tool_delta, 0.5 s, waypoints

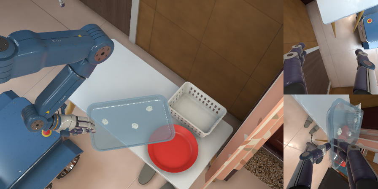R -89 1405 566, 74 66 13, 64 -75 15, 0, tips 0 -8 144, 12 7 147, -12 7 147. L -167 1332 1125, 29 95 -12, -84 19 -50, 126, tips 0 75 145, 12 -74 147, -12 -74 147. Camera 1541, 6 89 45, 100 -7 0

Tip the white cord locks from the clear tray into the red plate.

R429483519505463507500t500522488i500476487m500475485 L500500500
